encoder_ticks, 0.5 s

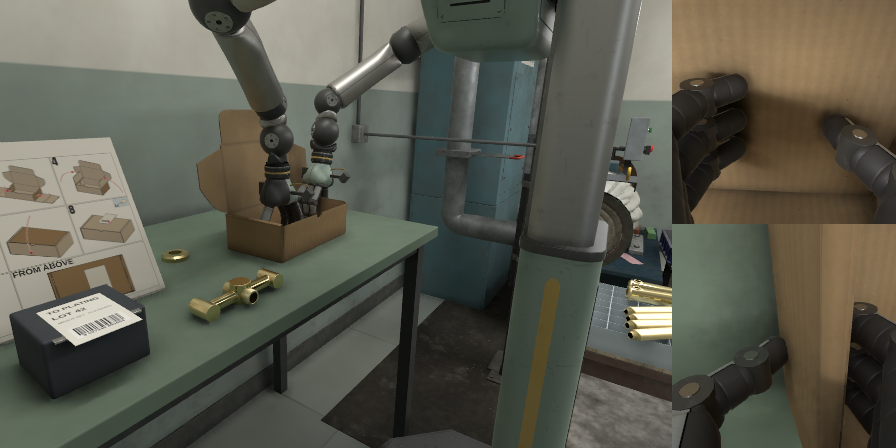R joints 72 29 -114 83 -47 -4 52, 503 -124 31, -1 20 -98, -1 98 20, 13, tips 0 -5 142, 23 25 146, 0 25 146, -23 25 146. L joints 73 11 -118 78 -56 -10 68, 480 56 20, 0 0 -100, -1 100 0, 49, tips 0 34 145, 23 -31 146, 0 -32 146, -23 -32 146. Torso joints 888. Base. Camera -156 791 336, 52 -81 -28, -84 -55 2
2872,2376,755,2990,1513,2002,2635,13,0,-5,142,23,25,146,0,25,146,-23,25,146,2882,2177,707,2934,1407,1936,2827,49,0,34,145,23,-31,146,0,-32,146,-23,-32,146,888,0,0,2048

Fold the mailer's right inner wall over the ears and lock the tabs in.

2874,2381,757,2993,1517,2006,2632,0,0,13,132,23,13,142,0,13,142,-23,13,142,2874,2174,703,2923,1411,1939,2822,49,0,34,145,23,-33,147,0,-32,147,-23,-32,146,888,0,0,2048
